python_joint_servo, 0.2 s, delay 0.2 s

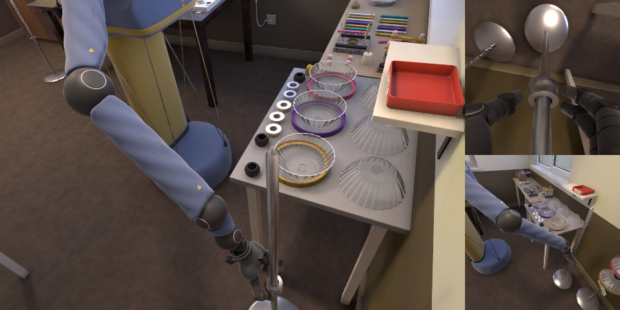R joints 59 48 -100 49 -24 7 -7, 913 -637 529, 45 10 -89, -24 97 -2, 64, tips 0 -44 176, 15 43 177, -15 42 178. Torso joints 725. Base. Camera 1082 -972 1500, -42 56 -71, 85 51 -10
arm.servo_j([1.024, 0.838, -1.737, 0.863, -0.412, 0.120, -0.117])
arm.gripper.move(0.064)
arm.move_thumb(0.000, -0.044, 0.176)
arm.move_index(0.015, 0.043, 0.177)
arm.move_middle(-0.015, 0.042, 0.178)
torso.move(0.725)
base.move(0.000, 0.000, 0.000)

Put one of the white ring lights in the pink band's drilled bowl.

arm.servo_j([1.020, 0.870, -1.733, 0.911, -0.407, 0.103, -0.117])
arm.gripper.move(0.066)
arm.move_thumb(0.000, -0.046, 0.176)
arm.move_index(0.015, 0.045, 0.177)
arm.move_middle(-0.015, 0.044, 0.178)
